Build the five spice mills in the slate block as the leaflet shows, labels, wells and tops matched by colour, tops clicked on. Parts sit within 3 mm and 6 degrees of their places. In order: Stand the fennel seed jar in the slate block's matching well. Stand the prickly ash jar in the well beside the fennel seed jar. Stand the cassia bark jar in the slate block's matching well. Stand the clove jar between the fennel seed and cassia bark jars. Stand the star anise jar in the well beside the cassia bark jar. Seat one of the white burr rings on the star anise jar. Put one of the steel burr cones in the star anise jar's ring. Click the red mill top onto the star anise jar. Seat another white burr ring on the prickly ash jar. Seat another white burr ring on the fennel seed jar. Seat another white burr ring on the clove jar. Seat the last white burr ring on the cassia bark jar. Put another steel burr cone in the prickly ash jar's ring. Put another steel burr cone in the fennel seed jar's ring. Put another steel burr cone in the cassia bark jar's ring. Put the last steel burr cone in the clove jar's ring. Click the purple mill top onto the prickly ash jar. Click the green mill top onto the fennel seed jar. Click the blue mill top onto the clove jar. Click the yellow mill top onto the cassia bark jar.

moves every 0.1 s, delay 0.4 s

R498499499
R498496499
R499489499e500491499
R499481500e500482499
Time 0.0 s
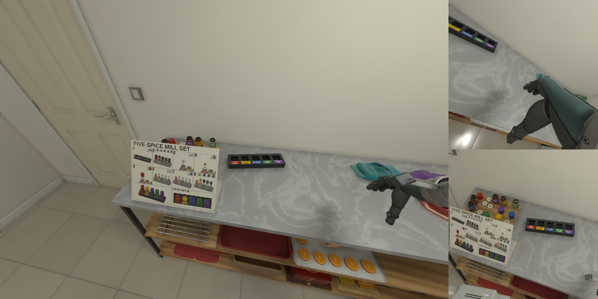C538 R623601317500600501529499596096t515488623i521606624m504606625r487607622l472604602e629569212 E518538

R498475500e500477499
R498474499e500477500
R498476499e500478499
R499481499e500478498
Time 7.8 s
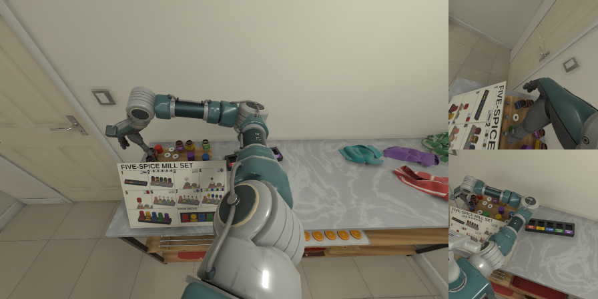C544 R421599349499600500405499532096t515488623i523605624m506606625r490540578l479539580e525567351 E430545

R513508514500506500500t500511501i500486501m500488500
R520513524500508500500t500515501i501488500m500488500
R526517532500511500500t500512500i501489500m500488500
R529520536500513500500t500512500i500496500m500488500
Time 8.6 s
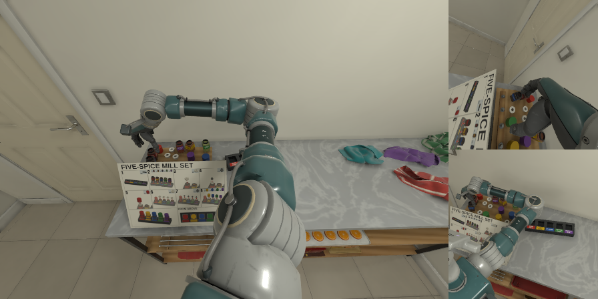C544 R431607363499600499412500548064t515507624i524585626m506587625r490540567l479539560e536559350 E430545

R531524538500515500500m500499500
R530525538501515500500
R530525538501515499500
R530526537500516499500
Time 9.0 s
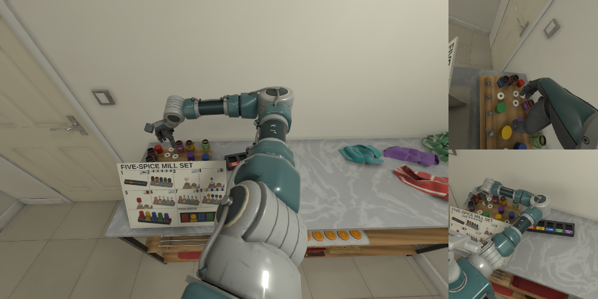C545 R443617381499600500423500564053t515514624i524581626m506583625r490540566l479539559e542552348 E430545

R529527537500517500500
R529527537501516500500
R529527536501514500500
R526524531501513500500
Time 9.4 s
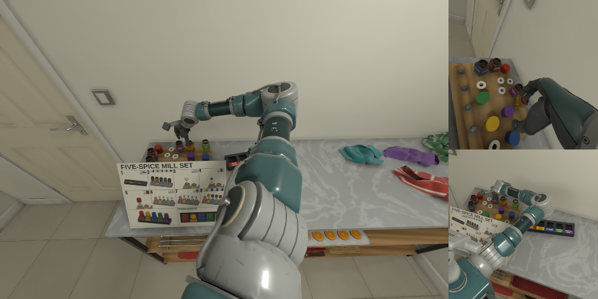C545 R454627396500600500438500578056t515511624i524582626m506582625r490540566l479539560e543552348 E430545

R521520524501513500500
R514517517501509499500
R509517511
R505511505
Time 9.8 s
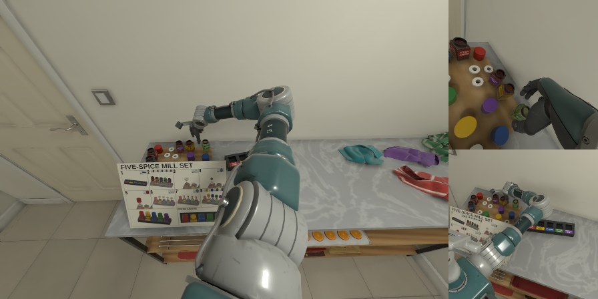C545 R466639413500600499457500590056t515511624i524582626m506582625r490540566l479539560e540557348 E430545

hold
hold
R501498498
R501500498
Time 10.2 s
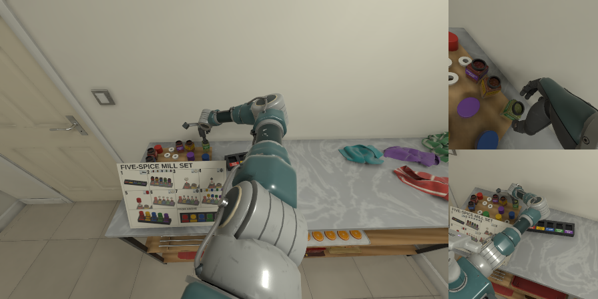C545 R472647420500600500466500594056t515511624i524582626m506582625r490540566l479539560e538562349 E430545

R502507501500502501500
R503515503501504501500
R502520502
R501520500
